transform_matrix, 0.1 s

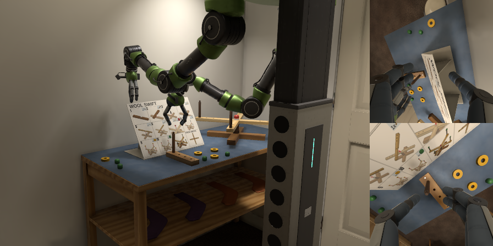R 530 81 980, -1 -1 -100, -52 -85 1, 44, tips 0 -31 146, 12 30 146, -12 30 146. L 726 209 1090, -24 13 -96, 89 -36 -27, 70, tips 0 44 145, 12 -43 147, -12 -43 147. Base. Camera -796 1159 1351, 74 -64 -21, -65 -76 0
right matrix: 0.853 -0.521 -0.007 0.530 -0.521 -0.853 -0.007 0.081 -0.002 0.010 -1.000 0.980; gripper: 0.044; thumb: 0.000 -0.031 0.146; index: 0.012 0.030 0.146; middle: -0.012 0.030 0.146
left matrix: 0.380 0.892 -0.243 0.726 0.924 -0.360 0.126 0.209 0.025 -0.272 -0.962 1.090; gripper: 0.070; thumb: 0.000 0.044 0.145; index: 0.012 -0.043 0.147; middle: -0.012 -0.043 0.147
base: 0.000 0.000 0.000

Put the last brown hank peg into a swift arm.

right matrix: 0.861 -0.508 -0.004 0.528 -0.508 -0.861 -0.002 0.104 -0.002 0.004 -1.000 0.959
left matrix: 0.264 0.937 -0.227 0.722 0.964 -0.249 0.093 0.273 0.030 -0.243 -0.969 1.046
